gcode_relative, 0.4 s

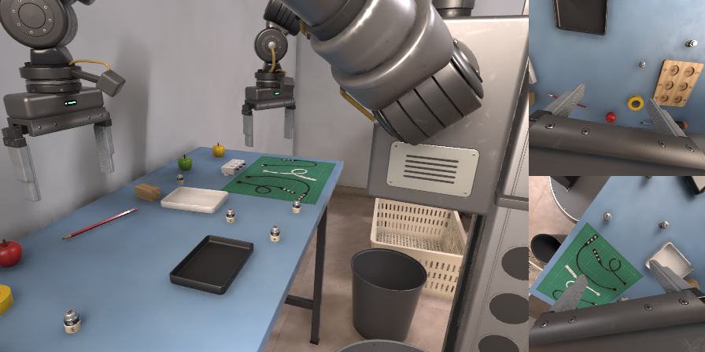R 399 -31 161, 0 0 -100, 45 89 0, 110. L 507 414 192, 0 0 -100, 0 100 0, 110. Base. Camera 58 728 370, 40 -85 -35, -91 -42 0

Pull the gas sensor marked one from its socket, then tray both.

T1 G91 G1 X-34.4 Y6.5 Z-24.0 A0.4 B0.0 C-16.5 S110.0
